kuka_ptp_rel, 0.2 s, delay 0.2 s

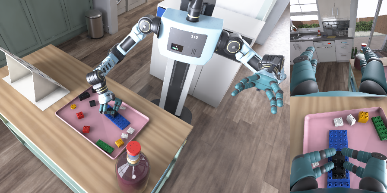R joints 14 38 -4 97 -109 86 -145, 501 -257 826, 24 56 -79, 92 -40 0, 10, tips 19 -13 107, 19 13 107, -19 18 109, -19 -18 108. L joints 12 63 18 132 -121 49 -71, 528 291 1214, 95 -30 -7, -31 -95 -6, 112, tips 19 66 131, 19 -66 131, -19 -66 131, -19 66 131. Torso joints 653. Base. Camera 1054 50 1660, -65 -17 -74, -32 94 6

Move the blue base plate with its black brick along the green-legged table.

R: PTP_REL {A1 0.35, A2 0.35, A3 -1.11, A4 0.77, A5 -1.46, A6 0.17, A7 1.21}
